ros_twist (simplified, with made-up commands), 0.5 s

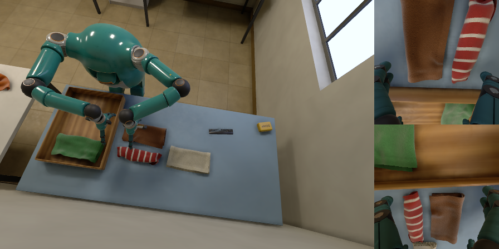R 459 95 124, -1 -1 -100, -100 -1 1, 126, tips 0 -92 135, 12 90 136, -12 90 136. L 461 251 122, 1 -1 -100, 100 0 1, 126, tips 0 92 135, 12 -90 136, -12 -90 136. Base. Camera 766 506 1117, -38 4 -92, -13 99 10

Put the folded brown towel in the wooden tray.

right_twist: {linear: {x: -0.052, y: 0.173, z: -0.042}, angular: {x: 0.00, y: 0.00, z: 0.00}}
right_gripper: {position: 0.126}
right_thumb: {thumb_x: 0.000, thumb_y: 0.000, thumb_z: 0.000}
right_index: {index_x: 0.000, index_y: 0.000, index_z: 0.000}
right_middle: {middle_x: 0.000, middle_y: 0.000, middle_z: 0.000}
left_twist: {linear: {x: -0.050, y: 0.173, z: -0.042}, angular: {x: 0.00, y: 0.00, z: 0.00}}
left_gripper: {position: 0.126}
left_thumb: {thumb_x: 0.000, thumb_y: 0.000, thumb_z: 0.000}
left_index: {index_x: 0.000, index_y: 0.000, index_z: 0.000}
left_middle: {middle_x: 0.000, middle_y: 0.000, middle_z: 0.000}
cmd_vel: {linear: {x: 0.000, y: 0.000}, angular: {z: 0.000}}
